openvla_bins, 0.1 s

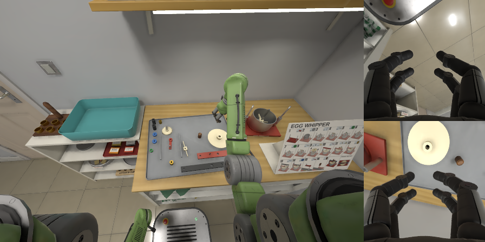R 226 -23 707, 8 46 89, -95 30 -7, 32, tips 18 -24 147, 18 23 147, -18 24 147, -18 -24 147. L -261 685 831, -23 70 67, -45 53 -71, 40, tips 18 28 147, 18 -28 147, -18 -28 147, -18 28 147. Base. Camera 1585, 0 -64 -77

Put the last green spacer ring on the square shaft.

108 135 128 126 110 109 65 128 128 128 128 128 128 128 128 128 128 128 128 128 128 128 128 128 128 80 128 128 128 128 128 128 128 128 128 128 128 128 128 128 128
